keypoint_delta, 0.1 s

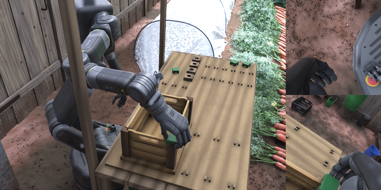R 94 638 667, -2 99 11, 94 6 -34, 34, tips 15 22 125, 21 71 125, 4 71 125, -12 65 121, -27 68 109. L -210 1260 1679, -61 76 -22, -72 -65 -24, 42, tips 15 -18 125, 21 -75 125, 4 -75 125, -12 -76 122, -27 -78 109. Base. Camera 1672, -1 57 82, 100 1 0

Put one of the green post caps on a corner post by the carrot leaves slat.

R500502500495499501504500498t500499500i500502500m500503500r500503500l500503500 L500500500503503501497497499t500500499i500500500m500500500r500500500l500500500 B500500500
